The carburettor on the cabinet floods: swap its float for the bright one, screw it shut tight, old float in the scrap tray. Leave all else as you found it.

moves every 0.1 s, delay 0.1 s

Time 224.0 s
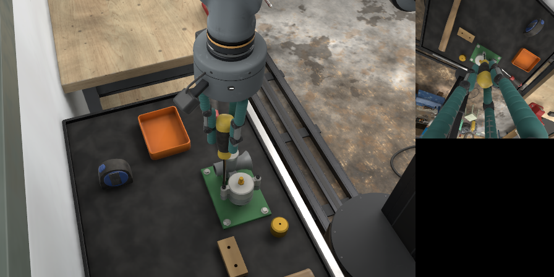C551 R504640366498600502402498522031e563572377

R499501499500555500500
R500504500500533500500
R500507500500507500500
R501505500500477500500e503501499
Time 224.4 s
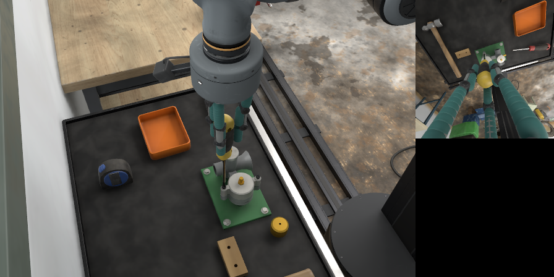C551 R504641366500600502434498575031e562575376

R501503500500454500500
R501502500500443500500
R500502500501441500500
R500502501500441499500
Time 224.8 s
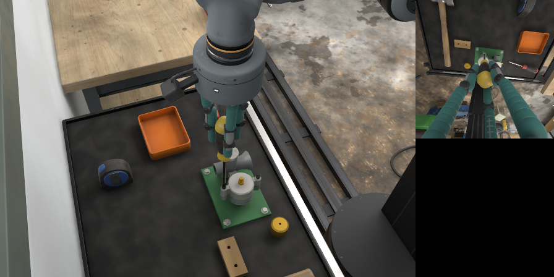C551 R505641366497600501401497516031e564571376

R500502501500442499500
R500502501500441500500
R500502501500442500500e500493504
R499502501500442499500
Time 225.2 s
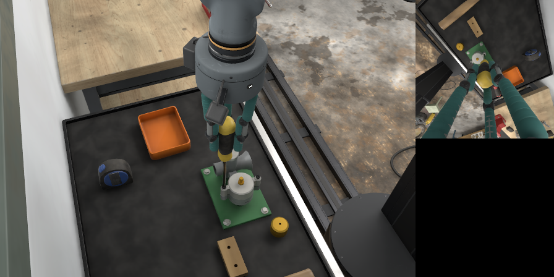C551 R505641366497600500425497434031e565566378

R499502501501441499500
R499502501500441500500
R499502502500441500500
R498502501500441500500
